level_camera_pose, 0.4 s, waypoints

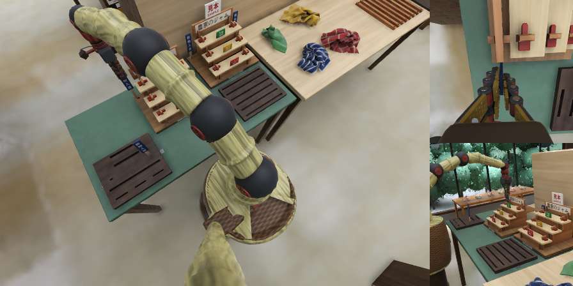R -458 712 631, 1 100 -1, 57 -2 -82, 5. Base. Camera 911, 1 93 36, 100 -1 0
R386678408501600499557498418005 B500500500

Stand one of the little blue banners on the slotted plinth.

R386680410501600499557499418000
